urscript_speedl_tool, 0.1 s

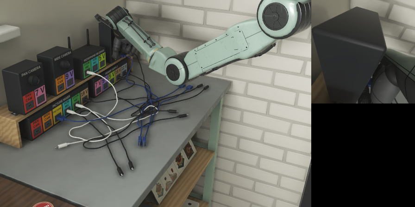R -142 586 1561, -30 94 18, 59 3 81, 6, tips 16 39 128, 24 74 131, 8 54 76, -13 52 68. Base. Camera 707, 1 46 89, 100 -2 0

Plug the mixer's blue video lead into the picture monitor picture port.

speedl(in_tool([-0.015, 0.003, 0.000, 0.03, 0.02, -0.06]), a=5)
rq_move(240)
set_thumb([-0.002, -0.013, 0.002])
set_index([0.002, 0.014, -0.005])
set_middle([0.000, 0.000, 0.000])
set_ring([0.000, 0.000, 0.000])
set_base([0.000, 0.000, 0.00])
